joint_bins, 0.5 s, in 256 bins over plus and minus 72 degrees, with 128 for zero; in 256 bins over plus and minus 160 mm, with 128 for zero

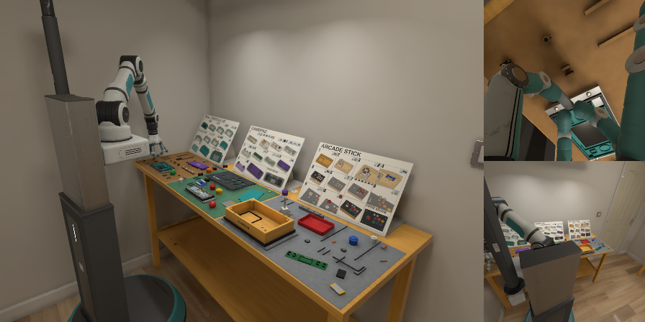R joints -44 50 95 0 35 137, 464 393 896, 0 0 -100, -4 -100 0, 21, tips 0 -19 133, 106 -35 135, 11 15 133, -11 15 133, -103 -34 138. Torso joints 793. Base. Camera -453 -1251 1465, 69 65 -31, 69 -72 1

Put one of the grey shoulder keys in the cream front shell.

143 115 153 128 116 114 10 128 128 128 128 128 128 128 128 128 128 128 128 128 128 128 128 128 128 128
